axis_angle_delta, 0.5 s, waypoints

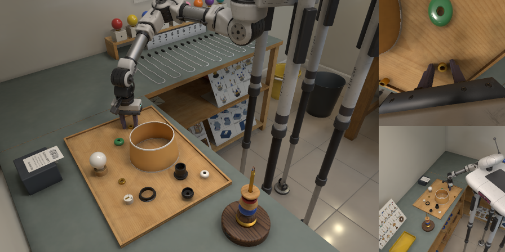R 705 27 21, 1 1 -100, 97 -23 1, 38. Base. Camera 580 1016 762, -10 -78 -61, -99 14 -3

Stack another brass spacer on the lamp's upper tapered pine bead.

position: 0.0 0.0 0.0; rotation: 0.62 0.79 0.00 0.3; gripper: 1.9
base: -0.1 0.0 0.0
